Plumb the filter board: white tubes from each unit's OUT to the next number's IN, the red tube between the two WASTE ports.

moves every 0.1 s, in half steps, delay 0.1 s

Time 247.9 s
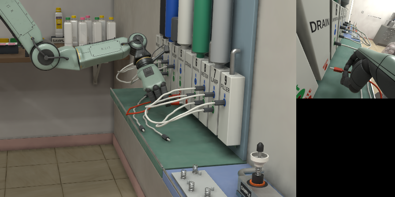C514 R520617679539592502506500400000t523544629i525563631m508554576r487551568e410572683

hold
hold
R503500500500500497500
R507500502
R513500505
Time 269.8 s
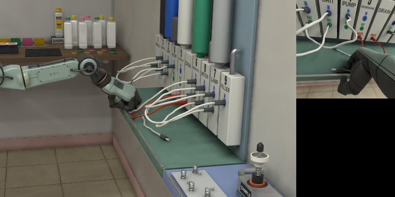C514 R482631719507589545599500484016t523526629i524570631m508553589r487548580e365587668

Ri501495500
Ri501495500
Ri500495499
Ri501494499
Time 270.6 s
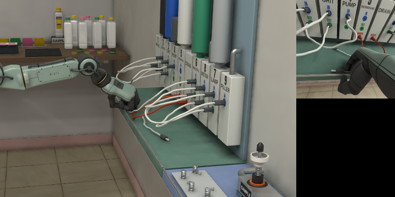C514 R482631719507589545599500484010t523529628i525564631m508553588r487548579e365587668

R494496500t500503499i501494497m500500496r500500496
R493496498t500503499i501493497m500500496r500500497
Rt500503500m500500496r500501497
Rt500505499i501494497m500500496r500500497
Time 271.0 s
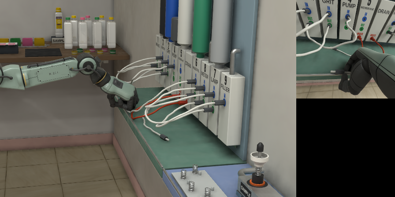C514 R481630718507589545599500484004t523534628i526560629m508553582r487549574e364587668

Rt500506499i501493497m500500496r500501497
R499494501t500506498i501493496m500500497r500501497
R500488500t500506498m500501497r500501497
R504480502i501495497r500501497
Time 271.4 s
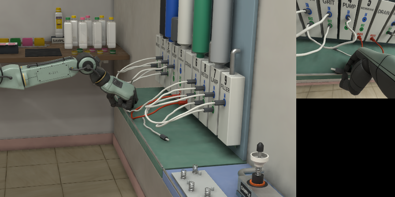C514 R480629718507589545599500484000t522538629i526559629m508553578r487550570e364587668

R507478502t500503498i501496498m500501498r500501498
R506484500i501497498m499500500
Rm500500501r500500501
Rt500502498m500499502
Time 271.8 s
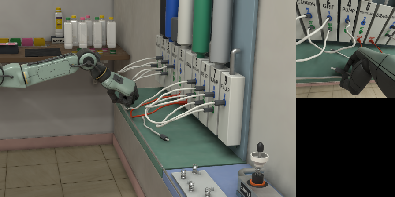C514 R482626719507589545599500484000t522538629i526559630m508554577r486551568e365587669

hold
hold
R500494500500502500500
R500486497497508500500
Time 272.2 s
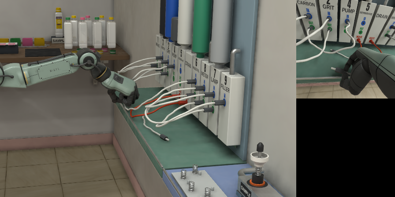C514 R482626719508589545599500484000t522538629i526559630m508553578r487551569e365587669

R508476482493524498500
R515468464492540497500
R524466453490548495500t500503499i500496498
R533468450487550495500t500504498i500495497m500501499
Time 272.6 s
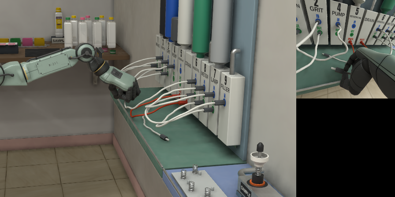C514 R486619710522591534589495455000t522538629i526559630m508553578r487551569e366587669

R539468454486552497500t501505498i501494497r500501499
R545466460486552497500t501505497m500501498
R548468463485552495500t501506497i502493496r500501499
R552472465485552495500t501507497r500500499
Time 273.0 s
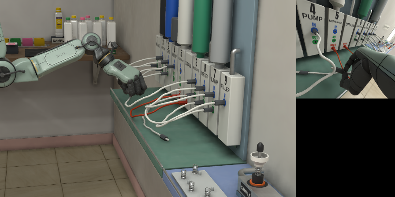C514 R495613701533593517568488428000t522538629i528559630m508554576r486552568e377585675

R553474475483552497500
R551476487483552497500
R547478503483548497500i496495496
R541478511483544497500
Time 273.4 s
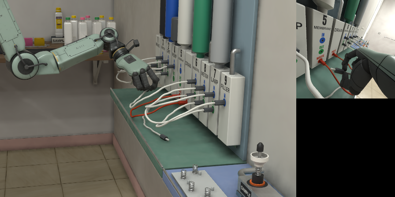C514 R507607697538592489533476409000t522539628i528559630m508554576r487552567e395579686

R538480514486540497500
R534486512490534498500i500493495
R531490512490528498500
R525494509493522498500
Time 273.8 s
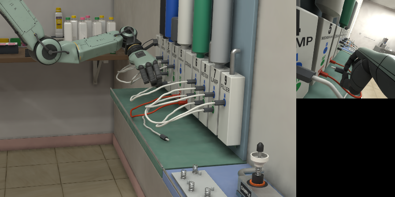C514 R514604699535589472509467406000t522539628i527559630m508554576r487552567e412567698

R520496506496512498500
R510498502500506500500
R504498499500502500500t500504498i500494496
Rt501502499i500496498
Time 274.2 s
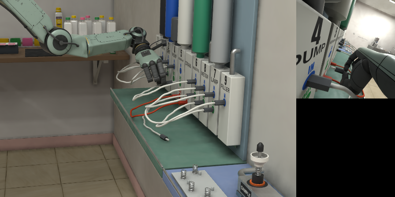C514 R516604699534589469504466406000t522539628i526559630m508554576r487552567e417562701

R500500500t500501499i500497498m500500501r500500501
Rm500499502
Rr500499502
hold
R501500499500498503500m500500501
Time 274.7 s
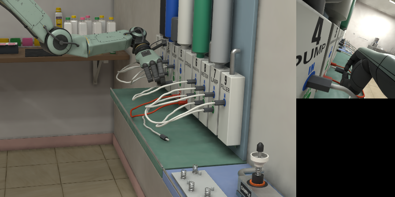C514 R516604699534589470505466406000t522539628i526559630m508553578r487551569e417562701

R506502497498494504500
R514504495498490504500
R519506493498486507500
R518504496497488506500
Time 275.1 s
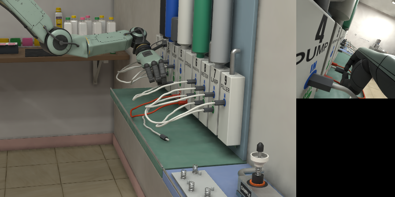C514 R518604699533590471511465407000t522539628i526559630m508553578r487551570e418562700

R516500502499494501500
R514496509502494496500
R511494512502490493500
R511492512502490493500
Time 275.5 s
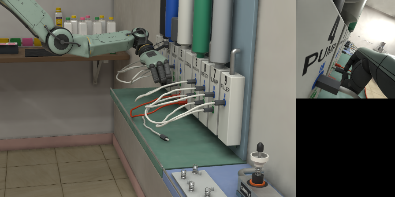C514 R522604700535589473518465408000t522539628i526560630m508553578r487551570e417563700

R519492512502492493500t501503499i501495497
R527498511m500500499r500501499
R529498511t501504498i501494496m500501498
R531496509t502505498i502493496r500501498
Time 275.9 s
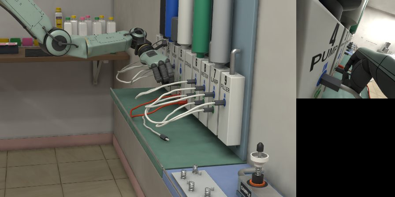C514 R525603701539589474520465409000t521539628i526560630m508553578r486551569e419561700

R529498508i502492495
R528498509t504505498m500500499
R522500509
hold
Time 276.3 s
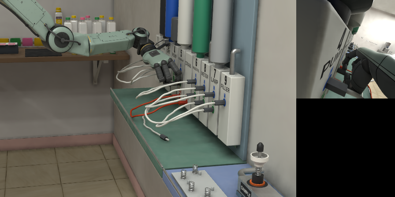C514 R526603701539589474520465408000t515540627i532561631m508554576r486552567e420560701

hold
R510500507t507505499
R500500506t506503500i494496496m500499504r500499503
R498500504t506500500i492507498m500499507r500499506
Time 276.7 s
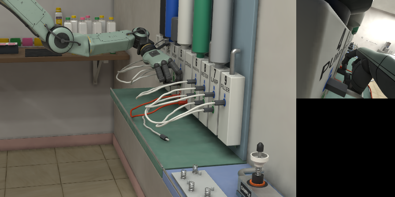C514 R526603701539589475520465408000t516540627i528562631m508553578r487551569e419561700

Rt505498501i493513499m500499512r500496509
Rt506497502i497513500m500499509r500497508
Rt506497502m500500506r500499506
Rt508498501i500502500
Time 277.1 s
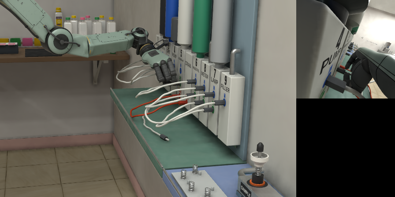C514 R525603701539589475520465409006t518538628i524575630m508552589r487548578e418562700

Rt508498501
R506500503t509498501
R504496502
R501492501
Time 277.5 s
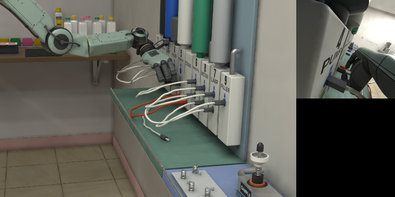C514 R526603702539588475520465409010t526535630i524575630m508553589r487549580e419561700

R491480503501496501500t501501500i500501500
R481466507503486500500t499502499
R472468502504478499500t497502499
R465478495504474499500t496501499
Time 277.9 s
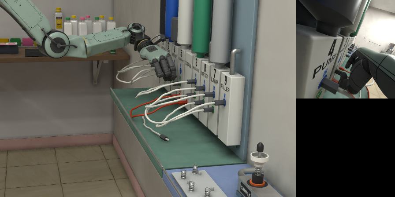C514 R522597703542589482531467411008t525537629i524576630m508553590r487549580e412567697

R462486489504472499500
R461490488504472499500t498500500
R452496485504468496500
R444500481504462496500
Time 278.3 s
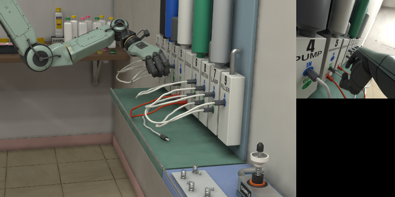C514 R512595701546589495551469420008t522537628i524576630m508553590r487549580e397578687

R440508483506458497500
R438518490506452497500
R441530498506448497500
R447542514507448499500
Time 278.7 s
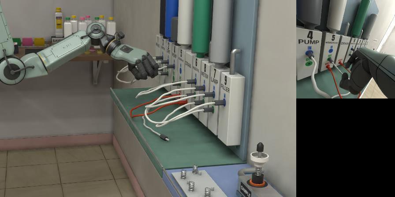C514 R500598700546588513574471439008t522537628i524576630m508553590r487549580e375586674

R462552530510450502500
R483560543511452503500
R506566550513454505500
R527564552513456507500
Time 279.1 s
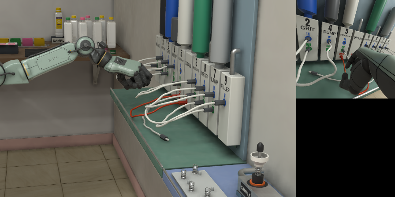C514 R495611709535587535592476469008t522537628i524576630m508553590r487549580e366587669

R541558552512458510500
R552548561511462514500
R560536570509466519500
R552528564507470519500
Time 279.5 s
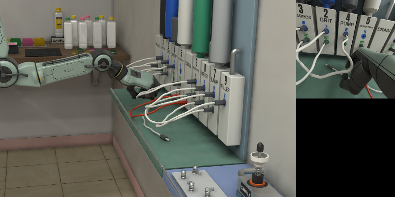C514 R505621723514586549599487495008t522537628i524576630m508553590r487549580e383584673

R535524546504474513500
R518518527504482507500
R507512513503492503500
R501506504501498501500
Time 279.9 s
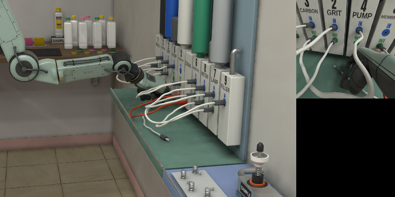C514 R509626730501585552599493509008t522537628i524576630m508553590r487549580e395580675

hold
hold
R503506506
R504510513497500500500
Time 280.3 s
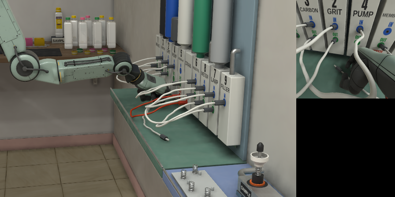C514 R509626731501585552599493509008t522537628i524576630m508553590r487549580e395580675

R504518513
R503522509
R501520504
R500512500
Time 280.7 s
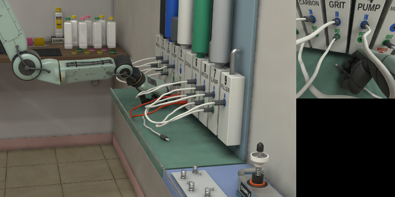C514 R510630733501586551599493509008t522537628i524576630m508553590r487549580e396580676

R499506499
hold
hold
R500504500t500503500i500497500
Rt500504500i500495500
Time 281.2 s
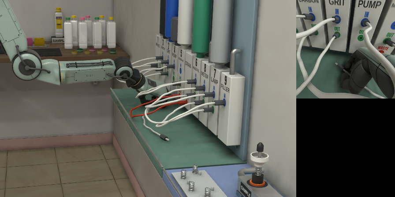C514 R510631733501586551599493509008t522537628i524576630m508553590r487549580e396580676

R500504500
Ri501495500
Ri500495500
Rt499502500i500495500
